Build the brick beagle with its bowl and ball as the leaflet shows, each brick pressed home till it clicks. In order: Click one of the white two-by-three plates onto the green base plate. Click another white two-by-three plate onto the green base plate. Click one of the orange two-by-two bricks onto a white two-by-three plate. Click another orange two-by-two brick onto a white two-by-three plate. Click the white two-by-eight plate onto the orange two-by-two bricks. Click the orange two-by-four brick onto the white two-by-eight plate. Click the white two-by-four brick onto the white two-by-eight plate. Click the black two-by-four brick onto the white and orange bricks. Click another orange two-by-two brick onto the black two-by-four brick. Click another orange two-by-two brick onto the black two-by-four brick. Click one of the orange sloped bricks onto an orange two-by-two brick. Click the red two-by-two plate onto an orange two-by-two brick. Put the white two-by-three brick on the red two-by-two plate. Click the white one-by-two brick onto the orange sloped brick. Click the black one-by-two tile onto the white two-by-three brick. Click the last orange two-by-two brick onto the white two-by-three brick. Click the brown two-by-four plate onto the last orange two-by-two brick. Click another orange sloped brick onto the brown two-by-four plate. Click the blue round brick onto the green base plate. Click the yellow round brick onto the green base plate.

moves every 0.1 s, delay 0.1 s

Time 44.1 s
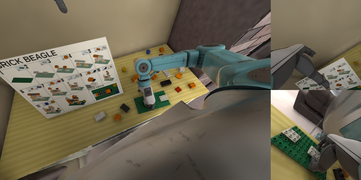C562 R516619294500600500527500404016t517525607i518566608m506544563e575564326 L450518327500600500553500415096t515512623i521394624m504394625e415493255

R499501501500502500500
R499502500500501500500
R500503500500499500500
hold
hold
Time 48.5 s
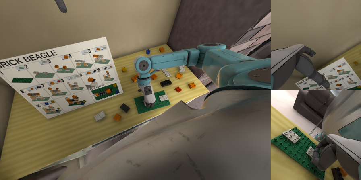C562 R516617295500600500526500404000t517540606i520550607m506543572e575563326 L450518327500600500553500415096t515512623i521394624m504394625e415493255

R500496500t499493502i498510501m500500501
R500490500t499481502i497520501m500500503
R500485500t498478501i497523500m500500502
R500486500t498483500i498519500m500500502
R500490500t499491499
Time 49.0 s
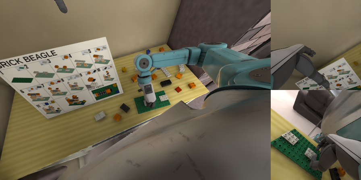C562 R516613295500600500526500404015t516525608i517567608m507543573e575562327 L450518327500600500553500415096t515512623i521394624m504394625e415493255

R500494500t500496499i499505500
hold
hold
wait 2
Rt501498504i500503505m499500504
Rt503491512i502512514m499505522
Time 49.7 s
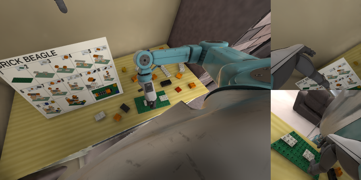C562 R516610295500600500526500404030t516516607i516578608m506543574e575561328 L450518327500600500553500415096t515512623i521394624m504394625e415493255

Rt500482516i503521516m498527543
Rt497476512i505522510m500552545
Rt499482505i505511504m498556528
Rt500489500i505503501m502536508
Rt500496499i504502500m502519500
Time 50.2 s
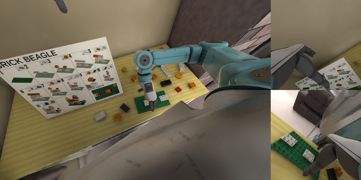C562 R516610295500600500526500404094t516491624i521604625m504595626e575561328 L450518327500600500553500415096t515512623i521394624m504394625e415493255

Ri502502499
Rm501504500
hold
hold
R498498504500503500500t500510501i500497500m500495500
